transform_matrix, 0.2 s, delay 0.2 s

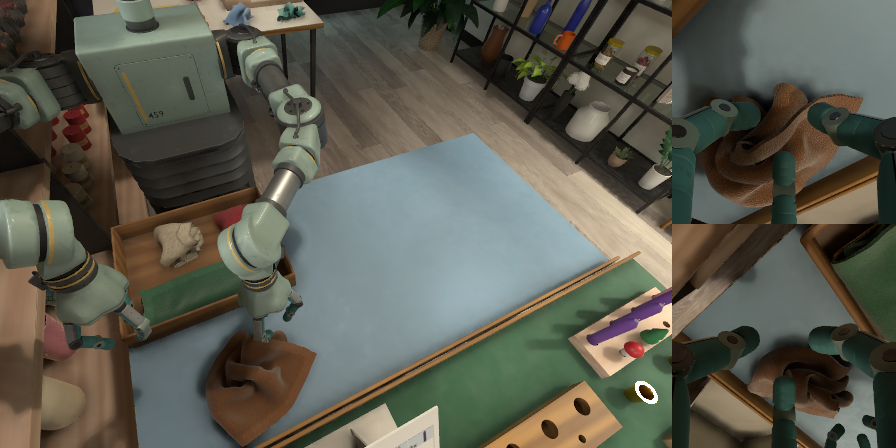R 608 -186 160, 21 -1 -98, -34 94 -8, 40, tips 0 -28 147, 24 14 146, -24 14 146. L 665 52 84, 15 0 -99, 13 99 2, 39, tips 0 27 147, 24 -14 146, -23 -14 146. Base. Camera 914 33 742, -51 30 -81, 43 90 6
right matrix: -0.916 -0.344 0.207 0.608 -0.353 0.936 -0.008 -0.186 -0.191 -0.080 -0.978 0.160; gripper: 0.040; thumb: 0.000 -0.028 0.147; index: 0.024 0.014 0.146; middle: -0.024 0.014 0.146
left matrix: -0.980 0.132 0.147 0.665 0.133 0.991 -0.002 0.052 -0.146 0.018 -0.989 0.084; gripper: 0.039; thumb: 0.000 0.027 0.147; index: 0.024 -0.014 0.146; middle: -0.023 -0.014 0.146
base: 0.000 0.000 0.000

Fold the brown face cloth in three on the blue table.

right matrix: -0.916 -0.344 0.206 0.608 -0.353 0.936 -0.008 -0.187 -0.190 -0.080 -0.978 0.160; thumb: 0.000 -0.027 0.147; middle: -0.024 0.014 0.147
left matrix: -0.991 0.079 0.108 0.656 0.079 0.997 -0.003 0.013 -0.108 0.006 -0.994 0.081; thumb: 0.000 0.028 0.147
